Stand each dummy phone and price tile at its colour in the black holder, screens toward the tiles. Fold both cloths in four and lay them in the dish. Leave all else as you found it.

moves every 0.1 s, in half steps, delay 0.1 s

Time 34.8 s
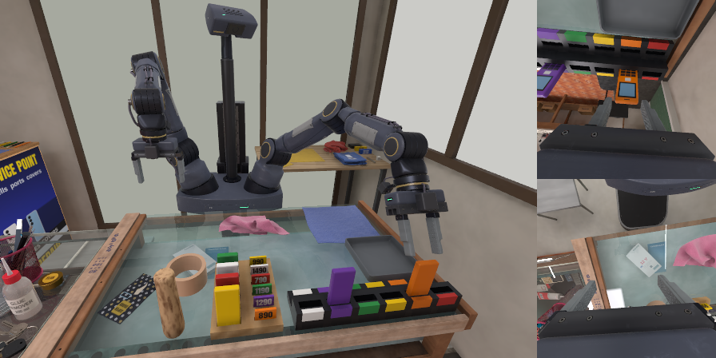C523 R419579423500600500600500508110e391499493 L581586353508582443599500513051e558534463

L477496506500500500506
L453494510
L427490515
L412490518
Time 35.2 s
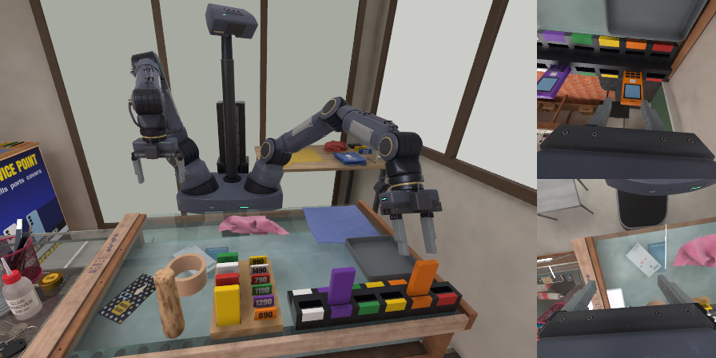C523 R419579423500600500600500508110e391499493 L577586353507582443599500513051e557531464

L402492518
L398494518
L401496516
L399498512
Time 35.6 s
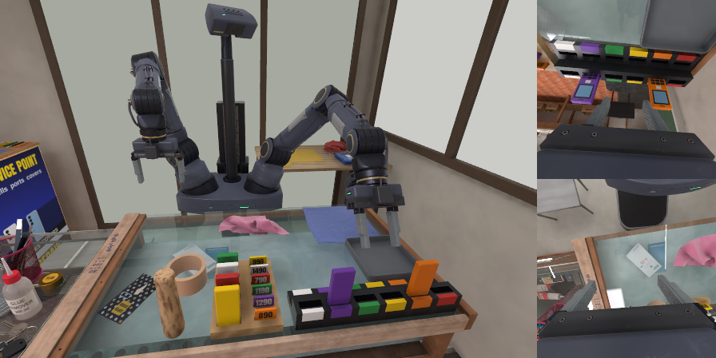C523 R419579423500600500600500508110e391499493 L558585357508582443599500513057e550522468

L400500510
L400500512e467484496
L399500512e466486494
L399500512e464488490
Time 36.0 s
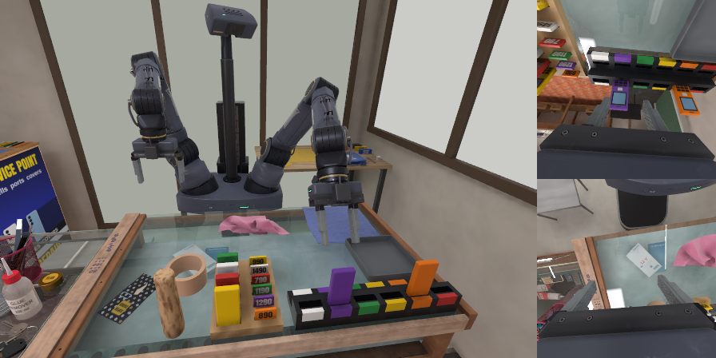C523 R419579423500600500600500508110e391499493 L537585359508582443599500513057e542517468

L398500510
L399502512
L400502512
L399502512
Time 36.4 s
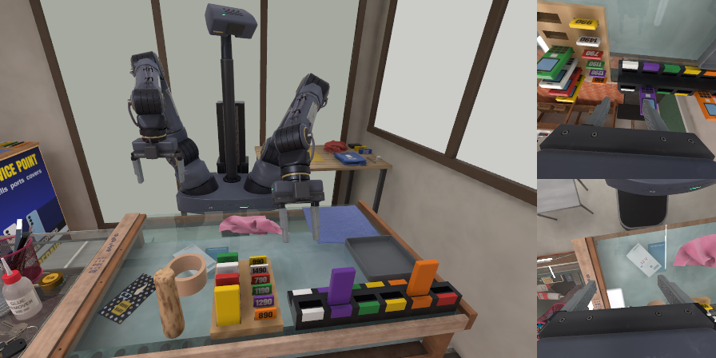C523 R419579423500600500600500508110e391499493 L516585361508582443599500513057e534514467

L404504509
L402508507
L399514504
L405518503
